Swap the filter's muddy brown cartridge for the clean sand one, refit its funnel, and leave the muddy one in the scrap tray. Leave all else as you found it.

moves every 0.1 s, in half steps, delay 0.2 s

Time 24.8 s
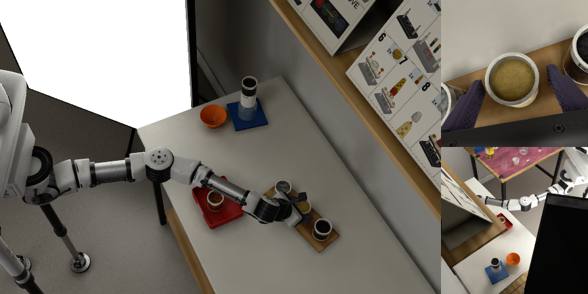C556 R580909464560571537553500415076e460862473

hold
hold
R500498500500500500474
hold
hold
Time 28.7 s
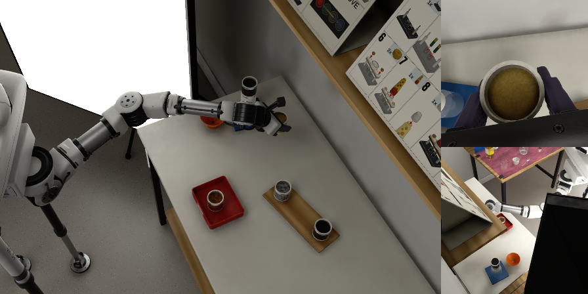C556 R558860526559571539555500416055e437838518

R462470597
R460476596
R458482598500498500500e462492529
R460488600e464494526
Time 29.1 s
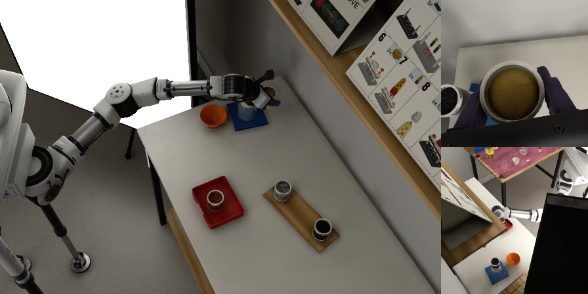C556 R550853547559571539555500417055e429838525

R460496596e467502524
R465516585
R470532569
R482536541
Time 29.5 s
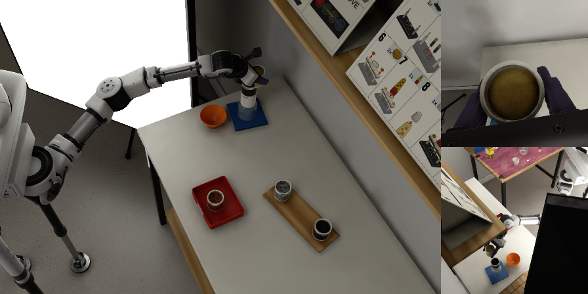C556 R541853567559571539556500417055e422838530

R493530517
R500516502
R500504500
hold
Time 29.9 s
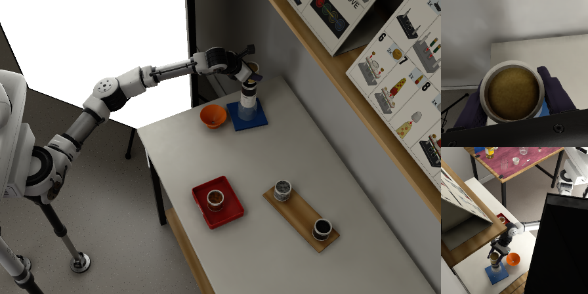C556 R539860573559571540556500417055e419842532

hold
R500506498
R500514498
R498522500
R498524500
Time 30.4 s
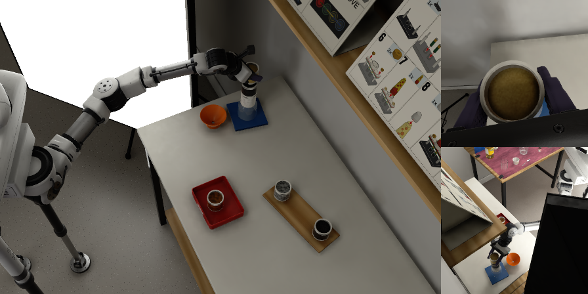C556 R539861573559571540556500417055e419843533

R500518500
R500512500
R500506500
hold
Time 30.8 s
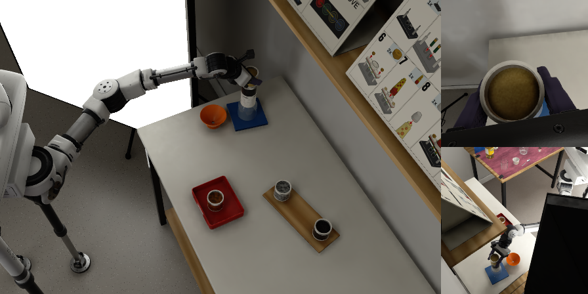C556 R539865573559571540556500417055e418845533

hold
R500502500500500500521
hold
hold
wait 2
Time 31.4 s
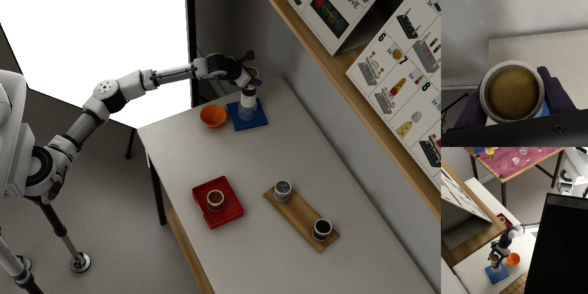C556 R539865573559570540556500417056e418845533

hold
hold
hold
R491490494
R482478486
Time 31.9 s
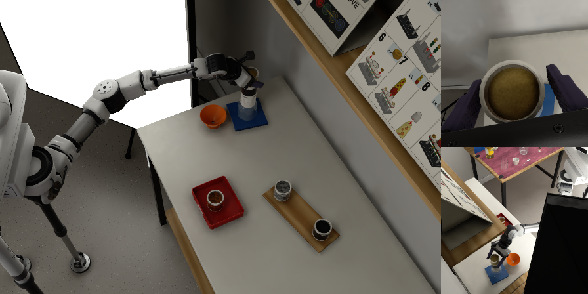C556 R539866573559571540556500417076e418846533

R467462479e466476516
R455456469498500500534
R438468455
R425490446
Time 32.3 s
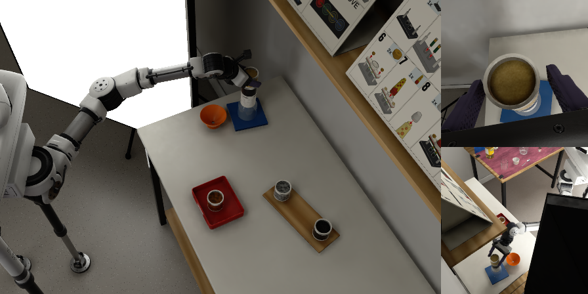C556 R534860569559570540556500417076e411842537

R418520449500498502500
R415546457e419520527
R417564465497498504500e420528523
R420572474e425536518
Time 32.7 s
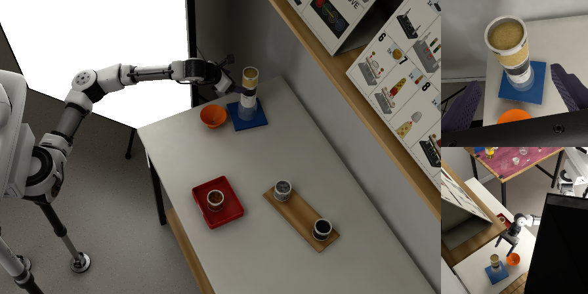C556 R517860558558570541557500418100e394844543

R423580478e424544513
R428586484498500502500
R446588493
R467586502
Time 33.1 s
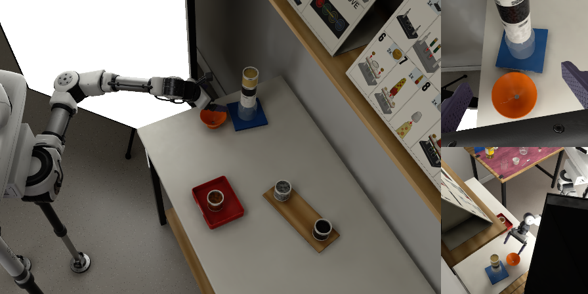C556 R500876553557571540558500418110e378853546

R489568506
R502540509500498502500
R505518505
hold
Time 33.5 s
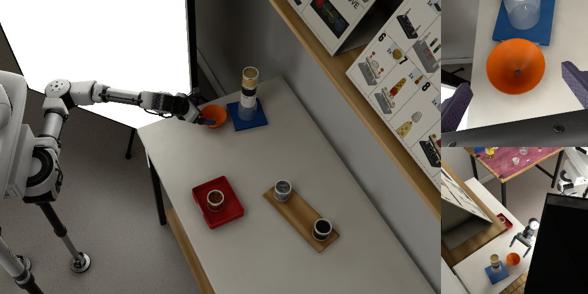C556 R494892554557572540558500418110e374861546

hold
hold
hold
R507508505
R514518511
